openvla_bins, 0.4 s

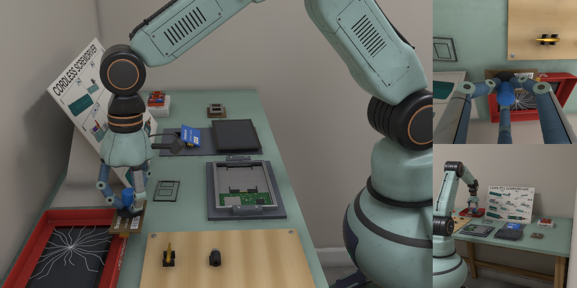R -161 109 801, -3 92 38, -46 33 -82, 17, tips 0 -16 144, 15 9 144, -14 8 144. Base. Camera 526, 0 -89 -45

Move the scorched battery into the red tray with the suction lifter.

80 151 110 128 128 128 47 128 128 128 128 128 128 128 128 129 128 128 128
